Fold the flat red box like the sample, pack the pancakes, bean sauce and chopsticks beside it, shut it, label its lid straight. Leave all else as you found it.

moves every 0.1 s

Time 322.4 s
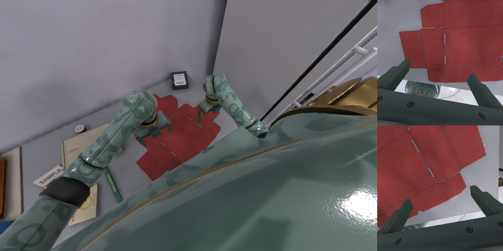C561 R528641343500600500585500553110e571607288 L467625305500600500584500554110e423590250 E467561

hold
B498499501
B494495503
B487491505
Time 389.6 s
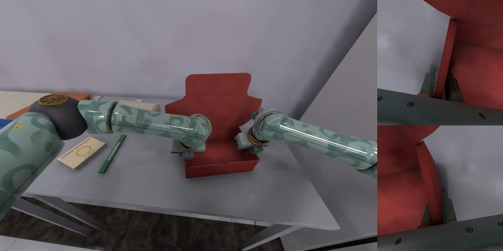C541 R558609336497594535600500509009e617559273 L495607330483592535598514511018e434540302 E500540

L498509501502499500500
L498511500501499500500
L498514501
L498516501501500501500
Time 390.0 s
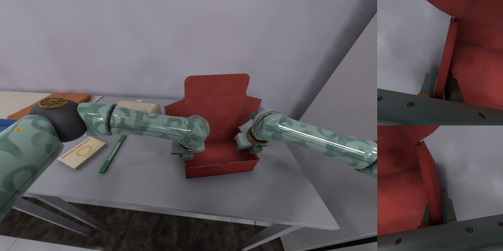C540 R558609337497594535600499509009e617559274 L496608330485593535599511512017e434542302 E500540

L498515501
hold
hold
R499501501503500500500 L501506501502501495492
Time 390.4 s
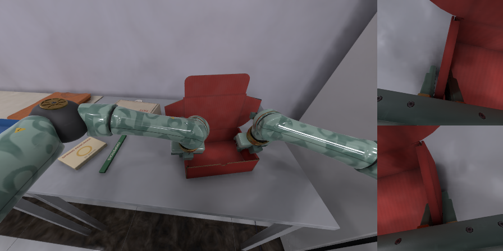C540 R558609337497594535600499509009e617559274 L496609330486593535599510512016e434542302 E500540

R498498501 L503498502503501489492
R495497501 L499497502504501492493
R490498501502499500500 L493498501503501498495
R482499499 L485499499502500501495
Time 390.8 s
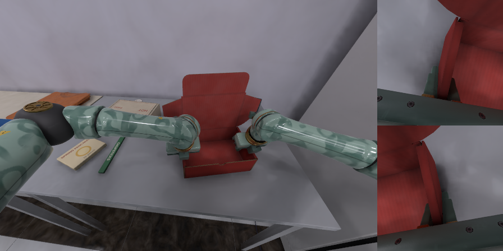C541 R556608337497593537600499509009e616559274 L494607330496593537599499512009e426543301 E500540

R476500498 L478500499501500500495e479503495
R472500497 L474500499501500500495
R471500498 L473500499
R471500498 L474500499
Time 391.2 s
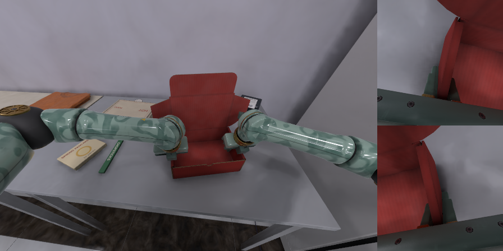C541 R547608336498593537600499509009e610560280 L485608330496593537599500512009e416544298 E500540

R472500498 L474500499
R472500498 L474500499
R471500498 L474500498
R472500497 L474500498
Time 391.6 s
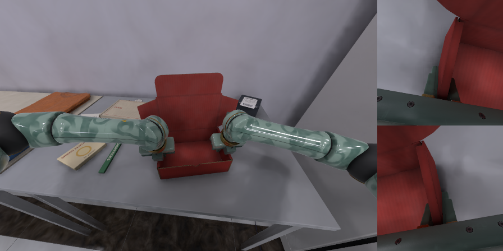C541 R534608336498593537600499510009e602561286 L472608329496593537599500512009e406544294 E500540

R472500497 L474500499
R472500498 L474500499
R473500498 L475500499
R479500498 L481500499
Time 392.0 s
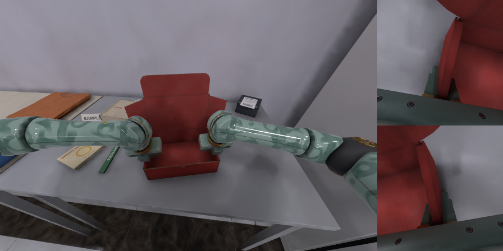C541 R523608336498593537600499510009e593561291 L461608329496593537599500512009e396544289 E500540

R486500499 L488500500
R492500499 L495500500
hold
hold
hold
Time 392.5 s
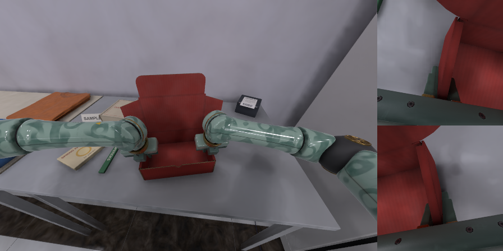C541 R521608336498593537600499510009e590561292 L459608329496593537599500512009e393544287 E500540

R499498500500500500515 L501497501501500500515
R499492500 L501491502
R500475497497500500500 L501475498498500499500
R502459493494500499500 L500460492494500499500
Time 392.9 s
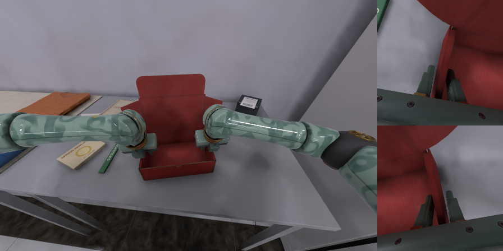C541 R521604335497594535600499510024e590558293 L459603329496593536599500512024e393541286 E500540

R504451490492500499500 L499451488492500499500
R507454488492500499500 L496453488491501499500
R521468486493499498500 L479469489490507499500
R537483482495498498500 L460486489488515498500
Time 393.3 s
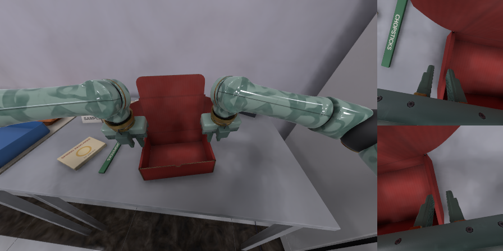C541 R525586330498597526599499510024e593544293 L455586324498597524600500508024e389531283 E500540

R545490480497497499500 L449494488487518498500
R548491480497497499500 L448495487487519498497
R548492480497497498500 L449495488487519498497
R547492480497497498500 L451495489488518498500
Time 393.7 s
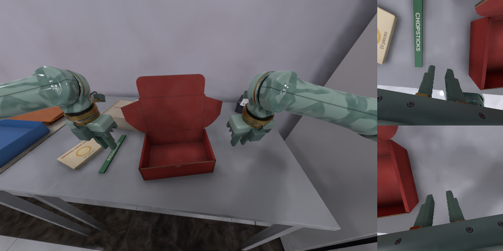C541 R546582321499598521599498516024e610541283 L431583319506600504597495478021e376534269 E500540

R547492480496497498500e535499467 L468497493493512499500
R548492479496497498500e532500465
R549492479497498498500 L499500499
R548492480497498498497
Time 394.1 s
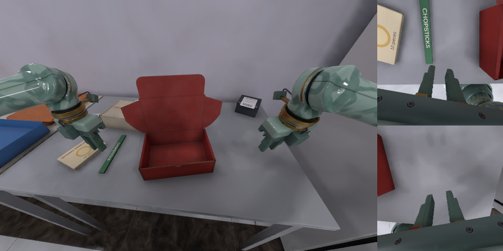C541 R566579312500598517598497519024e624540268 L426583318507600499595493471021e373535265 E500540

R547492480497497498497
R544492481497497498500
R529495487
hold
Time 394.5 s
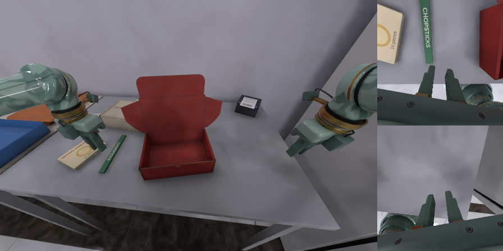C541 R580576306500599515597496523021e632540253 L426583318507600499595493471021e373535265 E500540

R502500499499500499500
hold
hold
hold
hold
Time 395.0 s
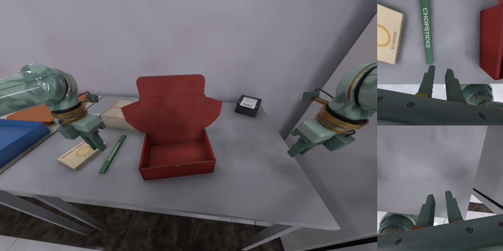C541 R580576306501599514597496523021e632540253 L426583318507600499595493471021e373535265 E500540

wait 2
R500499499
R500499498
hold
R500499499
hold
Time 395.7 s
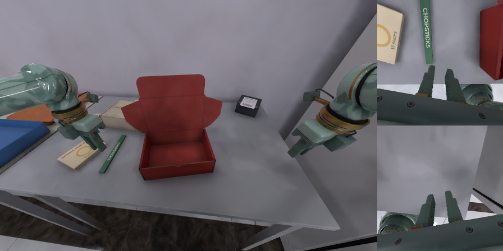C541 R580576306501599514597496523021e632539252 L426583318507600499595493471021e373535265 E500540

hold
B500502500
B502510498
B504521495
B506533492
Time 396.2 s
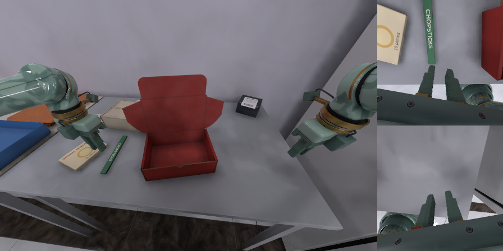C541 R580576306501599514597496523021e632539253 L426583318506600499595494471021e372535265 E500540

L498500500499500499500 B508543490
B510552488
L499500500 B511559486
B512563485
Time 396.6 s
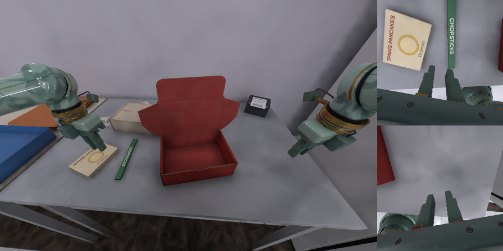C541 R580576306501599514597496523021e632539252 L426583318507600498595493471021e373535265 E500540

B512565485
B512565485
B512563485
B511559486
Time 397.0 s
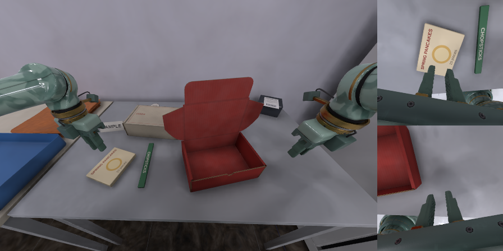C541 R580576306501599514597496523021e632539253 L426583318507600498595492471021e374535265 E500540

B510552488
B508543490
B506533492
B504521495
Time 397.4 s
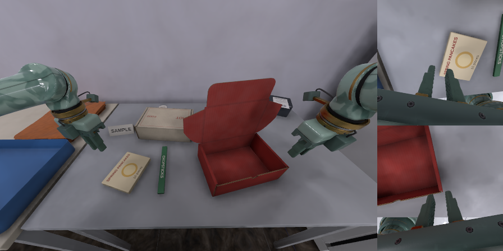C541 R580576306501599514597495523021e633539252 L426583318508600498595492471021e374535265 E500540

B502509498
hold
hold
hold
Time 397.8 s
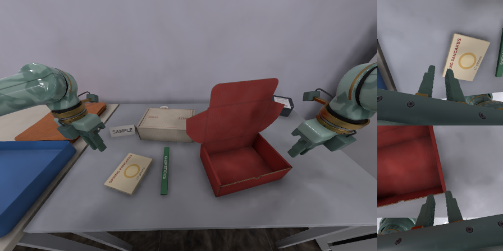C541 R580576306501599514597496523021e632539253 L426583318507600498595493471021e373535265 E500540

hold
hold
hold
R478501499499503501500
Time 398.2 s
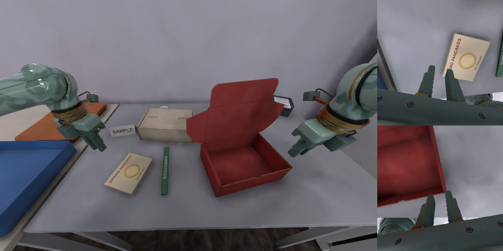C541 R580576306501599514597496523021e632539252 L426583318507600498595493471021e373535265 E500540

R456502499499506501500
R446503499498507501500
R447503498498507502500
R448503498499508502500
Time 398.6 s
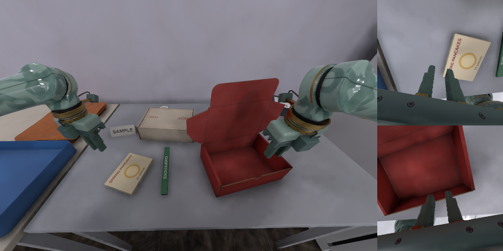C541 R560577306501599511599498513021e623537268 L426583318507600498595493471021e373535265 E500540

R447503499499508502500
R446503499498507502500
R447503499498507503500
R447503498498507503500e458496530
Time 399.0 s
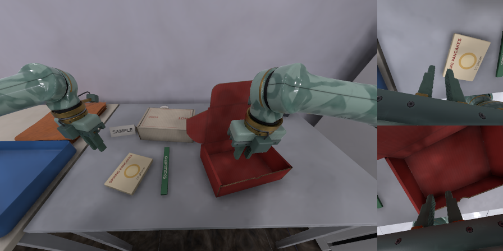C541 R538579306500600509600500502021e607533284 L426583318507600498595493471021e373535265 E500540

R447502498499507503500e456498527
R447503499499507502500e453497524
R447503499498508502500e451498521
R447503499498508503500
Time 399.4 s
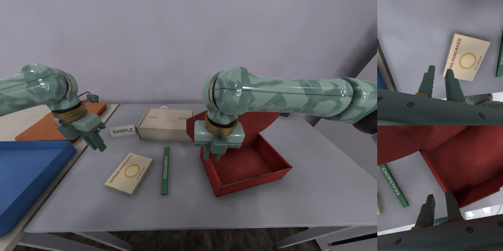C541 R515580306499600506600502491021e587531295 L426583318507600498595493471021e373535265 E500540

R446503499499507503500
R447502499499507503500
R446502499499507502500
R446502499499507502500e450502503
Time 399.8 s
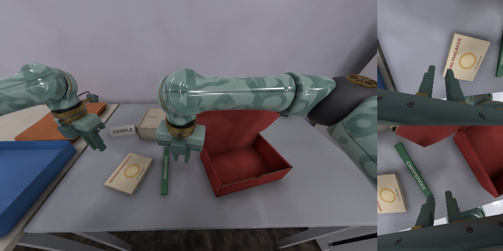C541 R496581306497600505598504482021e566530300 L426583318507600498595493471021e373535265 E500540

R446503499498507503500e452505500
R447503499498508503500e452506497
R451503500499507503500
R468501500500504502500
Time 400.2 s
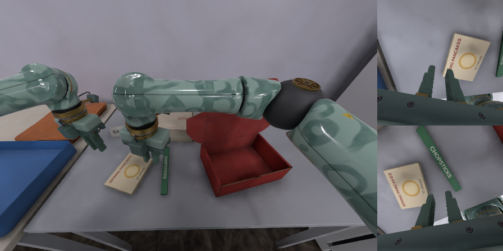C541 R473583305495600502596505471021e545531299 L426583318507600498595493471021e373535265 E500540

hold
hold
hold
R500500500
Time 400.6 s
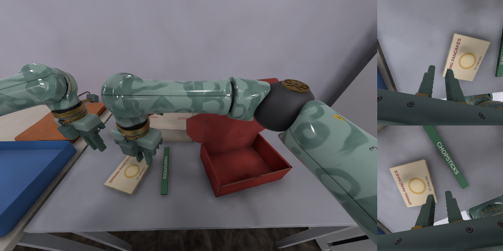C541 R468583306494600502595507469021e543531298 L426583318507600498595493471021e373535265 E500540

hold
R500511500 L500511499
R500532500 L501532499
R499547500 L501546499
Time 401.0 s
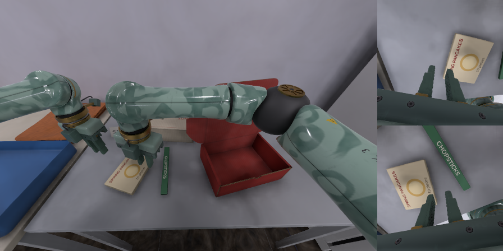C541 R468589306494600502595507469021e543536299 L426589318507600498595493471021e373538266 E500540

R499547500 L501547500
R500540499e500531500 L501540499501500500500
R500534498 L501533499
R499523500 L501523499
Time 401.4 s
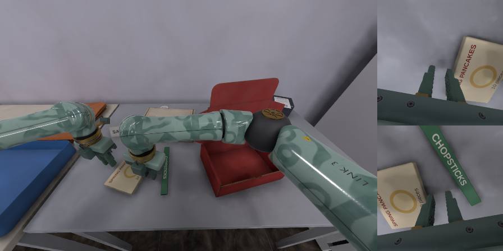C541 R467607306494600502595506469021e542548298 L426607318507600498595493471021e373545266 E500540

R496510501500499500500 L504510498
R494502501 L507501497
R493499501 L508498497
R494499501 L506499498
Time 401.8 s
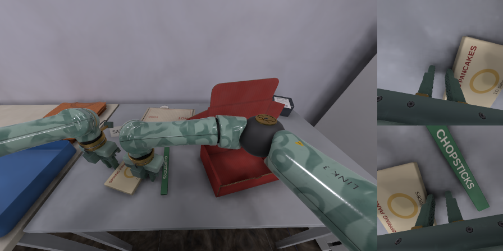C541 R465610306494600502595506470021e540550298 L428609317507600499595493471021e374546266 E500540

hold
R498499500500500501503 L502500499500500499503
L502500499500500499503
hold
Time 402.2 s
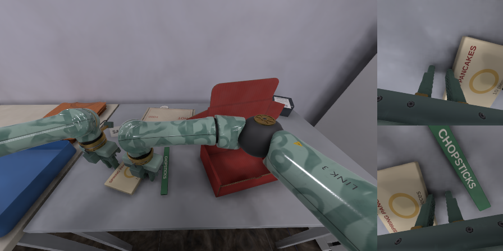C541 R465610307495600502595506470022e539550297 L428609317507600499596493471022e374546266 E500540

hold
hold
R498478500 L503479498
R498458500 L503458498
R499447500 L504447498
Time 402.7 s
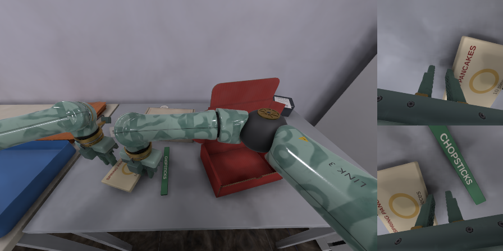C541 R465605306495600502595506470021e540544297 L428604317506600499596494471022e374543266 E500540

R502449499 L506450498
R515457499500498501500 L519459496499498499500
R531468499500496501500 L535468492499495499500
R545481498500493501500e546494507 L549481488500493499500
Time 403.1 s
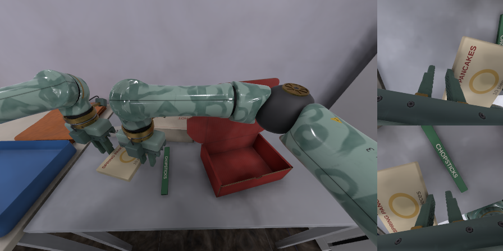C541 R470586306495600502596506472021e547533299 L433586316506600499596494473022e377535269 E500540

R553492498500492501500 L555493487500492499500
R555498498500492501500 L558498486499492498500
R555498498500492501500 L559499486499492498500
R555498497500492500500e555506493 L558498486500492499500
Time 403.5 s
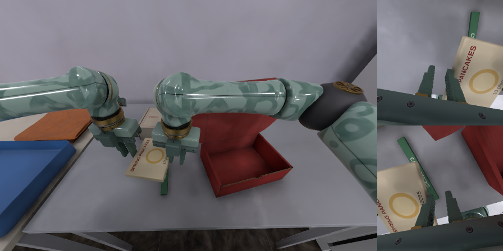C541 R492583305494600502598507482021e570533299 L454583311506600500599494485022e388530281 E500540

R555498498500492500500e554508489 L559498487500492499500
R555499501499491500500e554508485 L559498490500492498500
R555499504499491501500e553509481 L559499493500492498500
R555499508500492501500e550510478 L559499497500492498500
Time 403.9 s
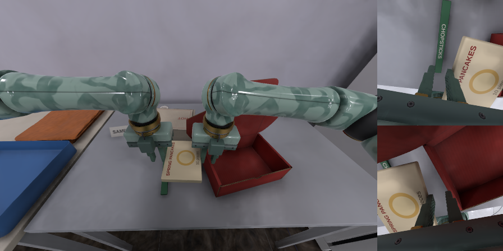C541 R518584306494600500600506497022e592537294 L481583307506600501600494498022e406525292 E500540

R554498511500492500500e545510476 L560499500500492498500
R554498514500491500500 L559498503500491498500
R553498517500491500500 L559498507500491498500
R553499519500492500500 L559499509501492498500
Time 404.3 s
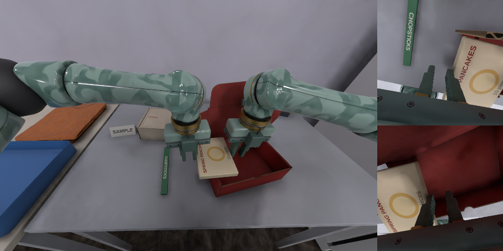C541 R542584312494600500599506509021e610541283 L504583308506600501599494511022e429522299 E500540

R552499520499492501500 L558498510501492498500
R551499520500492501500 L558498511501492498500
R547499518500492501500 L554498510501492498500
R529498511 L536499506
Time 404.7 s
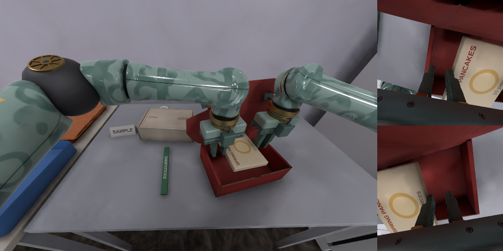C541 R564584320493600499598507520022e619543273 L527583312506600502597494522022e453522298 E500540

R509498503500498500500 L515498502
R498498499
hold
hold
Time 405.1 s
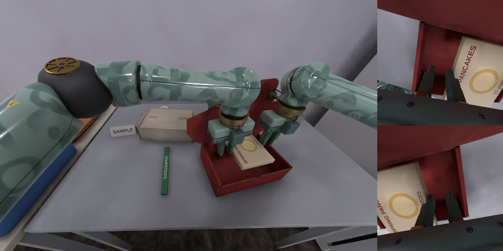C541 R567584321494600499597506522022e621543272 L530583313507600502597493523022e456523297 E500540

R497514497e501513499 L503515498
R497530496 L502530497
R497539497 L502539498
R497537498 L502537500
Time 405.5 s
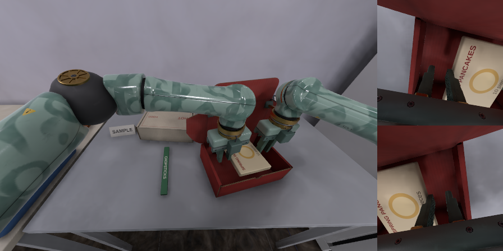C541 R567594321495600499597506522022e621550271 L530593312507600502597493523022e456528298 E500540

R497535498 L502535499
R497531498 L502531499
R497524498 L502524500
R496516498 L502516500
